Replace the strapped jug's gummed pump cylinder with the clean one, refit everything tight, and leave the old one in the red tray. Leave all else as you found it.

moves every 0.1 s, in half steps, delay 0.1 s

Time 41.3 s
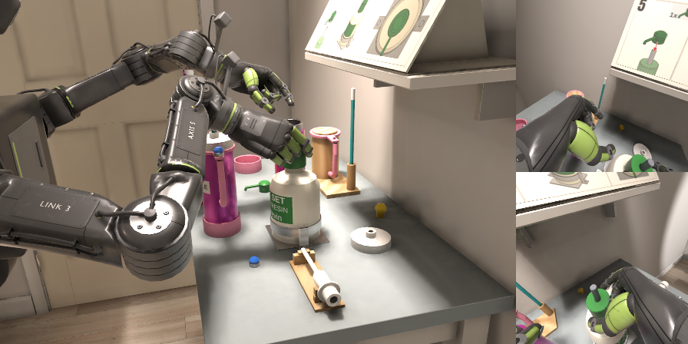C520 R514563454547567557577500437036t515512625i515582625m506544574r490540566l479539560e463566376 L509545479557567452436500424034t514487624i515419626m507456574r490460566l478461559e422528544

Rt500511500i500489500
R497498499500498500500
R499498498500490500500t500503500i500497500
R501498497500480500500t501514497i502486497m500500498r500500498l500500498
R503500497501456502500t502529492i503471492m500500497r500500497
R507500497501422502500t503538487i505463487m500500497l501500497
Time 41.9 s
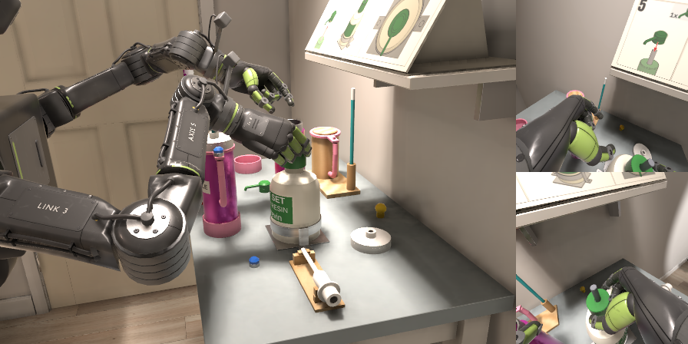C520 R514563454543567561582500442027t515517625i515576625m506544574r490540566l479539559e462567373 L509545479557567452436500424034t514487624i515419626m507456574r490460566l478461559e422528544

R509500496501406502500m500500497r500500497l501501497e474506422
R509500496502410499500t504539486i507461485m500500497r500500497e482498449
R510498498502418499500m500500497r500500497l500500498
R511498500503422501500t503536487i506463487m500500497r500500497l500500498
R510498503503424501500t502534489i506466489m500500497l500500498
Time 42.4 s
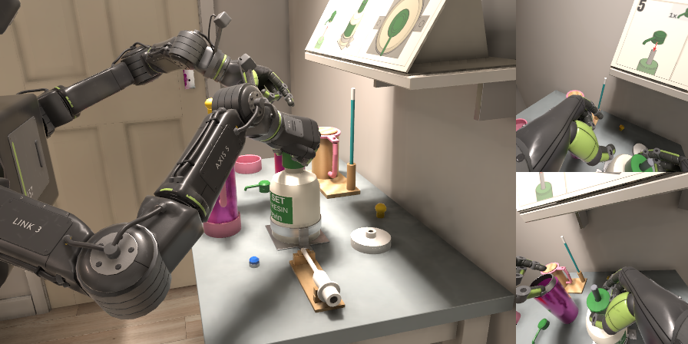C520 R515563454484568572598501521025t516519625i514574625m506544568r490540561l479540555e459567361 L509545479557567453436500424034t514487624i515419626m507456574r490460566l478461559e422528544

R510496505503426501500t501531491i504469491m500500497r500501497l500501498
R507494506502436499500t501530491i501471491m500500497l500501498
R502494506504456499500m500500497l500501498
R499494503502476499500t501530492i502473492m500501498r499501498
Rt501528493i502475493l500501499
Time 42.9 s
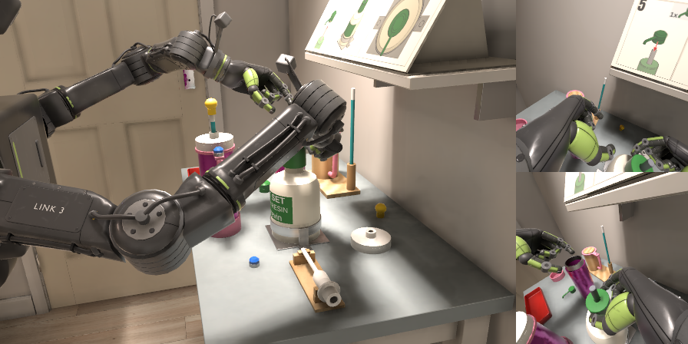C520 R516563454450567556575501566026t516518625i517574625m507544564r490541557l479541552e463563375 L509545479557567452436500424034t514487624i515419626m507456574r490460566l478461559e422528544

R498496501499498498500m500501499r500501499
R497496499t502527493i503475493r500502499
Rt501525494i502477494r500501500
Rt500512498i501489498
R497496499500502500500t500499500i501500500r500499500
